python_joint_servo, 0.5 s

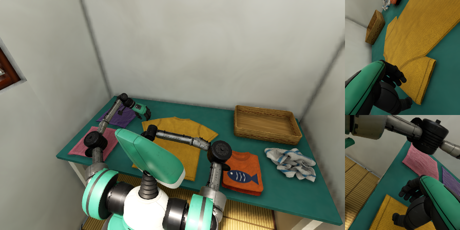R joints 128 9 -78 105 101 -64 8, 377 185 876, 0 -2 -100, -1 100 -2, 38, tips 15 20 124, 21 73 126, 4 73 125, -12 74 122, -27 76 109. L joints 118 45 -74 51 116 -85 -84, 715 302 855, 28 0 -96, -4 100 -2, 34, tips 15 -22 125, 21 -71 125, 4 -71 125, -12 -72 122, -28 -74 109. Torso joints 55. Base. Camera -134 -209 1651, 74 25 -62, 30 -95 -4
right.servo_j([2.226, 0.161, -1.364, 1.825, 1.770, -1.118, 0.146])
right.gripper.move(0.038)
right.move_thumb(0.015, 0.020, 0.124)
right.move_index(0.021, 0.073, 0.126)
right.move_middle(0.004, 0.073, 0.125)
right.move_ring(-0.012, 0.074, 0.122)
right.move_little(-0.027, 0.076, 0.109)
left.servo_j([2.066, 0.786, -1.297, 0.895, 2.023, -1.488, -1.469])
left.gripper.move(0.034)
left.move_thumb(0.015, -0.022, 0.125)
left.move_index(0.021, -0.071, 0.125)
left.move_middle(0.004, -0.071, 0.125)
left.move_ring(-0.012, -0.072, 0.122)
left.move_little(-0.028, -0.074, 0.109)
torso.move(0.055)
base.move(0.000, 0.000, 0.000)

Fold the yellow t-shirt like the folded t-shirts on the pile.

right.servo_j([2.180, 0.150, -1.411, 1.847, 1.702, -1.064, 0.155])
right.gripper.move(0.033)
right.move_thumb(0.015, 0.022, 0.124)
right.move_index(0.021, 0.071, 0.126)
right.move_middle(0.004, 0.071, 0.125)
right.move_ring(-0.012, 0.072, 0.122)
right.move_little(-0.027, 0.074, 0.109)
left.servo_j([2.040, 0.784, -1.293, 0.898, 2.018, -1.468, -1.480])
left.move_thumb(0.015, -0.023, 0.125)
left.move_middle(0.004, -0.071, 0.126)
left.move_little(-0.027, -0.074, 0.109)
